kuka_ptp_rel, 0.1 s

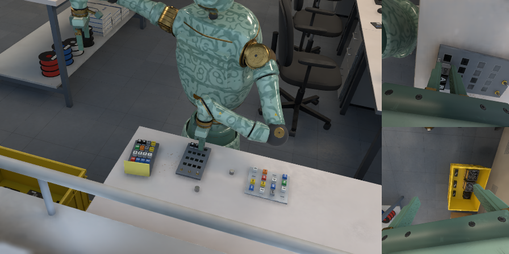R joints 145 75 -113 102 -126 134 -153, 441 -438 1054, 0 0 -100, 76 65 0, 110. L joints 46 44 -57 132 102 -133 54, 357 184 773, 1 1 -100, 92 40 2, 17. Torso joints 237. Base. Camera 1284 802 1817, -61 -45 -65, -64 77 7

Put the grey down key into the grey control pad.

L: PTP_REL {A1 0.67, A2 0.06, A3 -0.28, A4 0.24, A5 0.76, A6 -0.29, A7 0.66}
L: GRIP(0.0)
